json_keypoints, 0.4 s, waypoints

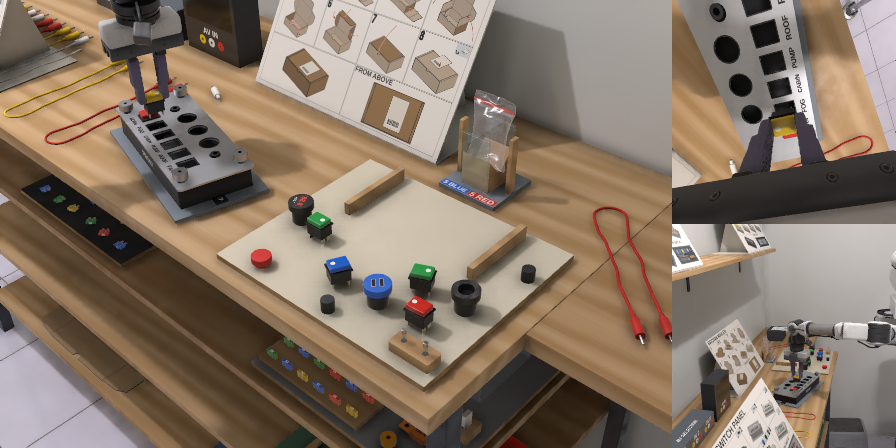R 658 190 110, -1 0 -100, -94 35 1, 26. Base. Camera -36 -823 736, 59 54 -60, 66 -75 -4
{"arm": {"points": [658.5, 190.2, 229.6, 679.3, 182.2, 109.5, 636.3, 198.2, 109.8]}, "base": [0.0, 0.0, 0.000]}

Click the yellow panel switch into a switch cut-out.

{"arm": {"points": [659.0, 194.6, 226.1, 667.7, 191.4, 106.0, 648.8, 197.9, 106.1]}, "base": [0.3, -0.3, 0.001]}
